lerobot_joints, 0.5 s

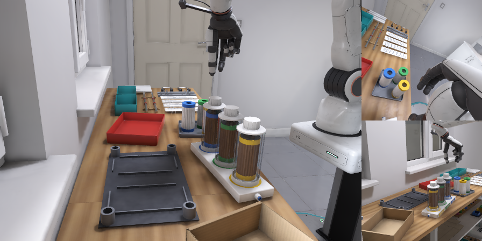R joints 6 10 92 -74 122 82, 501 -175 312, 1 -2 -100, -64 -77 1, 62, tips 21 25 177, 34 108 178, 9 108 178, -14 57 94, -30 55 85. Torso joints 468. Base. Camera 1004 760 484, -35 -87 -33, -93 37 3
{"j1.pos": 6.1, "j2.pos": 10.1, "j3.pos": 91.9, "j4.pos": -73.8, "j5.pos": 122.5, "j6.pos": 82.3, "grip.pos": 45, "thumb_x.pos": 21.4, "thumb_y.pos": 25.0, "thumb_z.pos": 176.6, "index_x.pos": 33.6, "index_y.pos": 108.3, "index_z.pos": 178.0, "middle_x.pos": 8.6, "middle_y.pos": 107.7, "middle_z.pos": 177.9, "ring_x.pos": -13.8, "ring_y.pos": 56.7, "ring_z.pos": 94.0, "little_x.pos": -29.9, "little_y.pos": 55.1, "little_z.pos": 84.9, "t1.pos": 467.6, "forward.pos": 0.0, "left.pos": 0.0, "turn_left.pos": 0.0}

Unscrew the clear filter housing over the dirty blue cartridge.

{"j1.pos": 5.9, "j2.pos": 24.2, "j3.pos": 75.5, "j4.pos": -79.0, "j5.pos": 154.3, "j6.pos": 92.1, "grip.pos": 45, "thumb_x.pos": 21.5, "thumb_y.pos": 25.0, "thumb_z.pos": 176.6, "index_x.pos": 33.6, "index_y.pos": 107.6, "index_z.pos": 178.1, "middle_x.pos": 8.6, "middle_y.pos": 107.9, "middle_z.pos": 178.0, "ring_x.pos": -14.7, "ring_y.pos": 56.8, "ring_z.pos": 93.6, "little_x.pos": -30.3, "little_y.pos": 55.2, "little_z.pos": 84.7, "t1.pos": 467.5, "forward.pos": -0.1, "left.pos": 0.3, "turn_left.pos": 0.0}
